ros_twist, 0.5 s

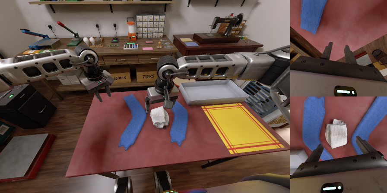R 379 -112 91, 1 0 -100, -12 99 0, 104. L 477 149 102, 0 0 -100, -63 78 0, 39. Base. Camera 119 -10 458, 68 -9 -73, -13 -99 0

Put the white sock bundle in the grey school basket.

right_twist: {linear: {x: -0.013, y: -0.016, z: -0.118}, angular: {x: 0.00, y: 0.00, z: 0.00}}
right_gripper: {position: 0.104}
left_twist: {linear: {x: 0.000, y: 0.000, z: 0.000}, angular: {x: 0.00, y: 0.00, z: 0.00}}
left_gripper: {position: 0.039}
cmd_vel: {linear: {x: 0.000, y: 0.000}, angular: {z: 0.000}}
